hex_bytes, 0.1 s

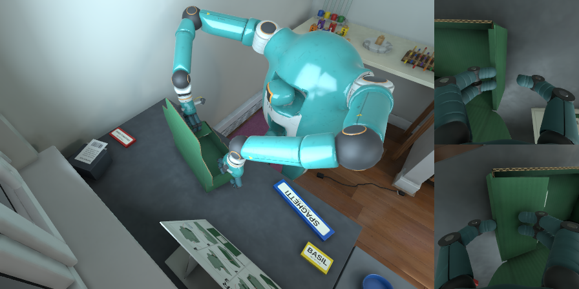R -104 767 730, 15 96 -25, 50 -29 -82, 33, tips 0 -25 128, 12 26 129, -12 25 129. L 48 764 476, -11 98 17, 51 21 -84, 30, tips 0 24 130, 12 -23 130, -12 -23 130. Base. Camera 838, 0 77 64, 100 -1 0

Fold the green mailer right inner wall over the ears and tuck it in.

7FA7E28037E5802805E8F800800800800800800800800800800800800800800800BDA800800800800800800800800800800800800
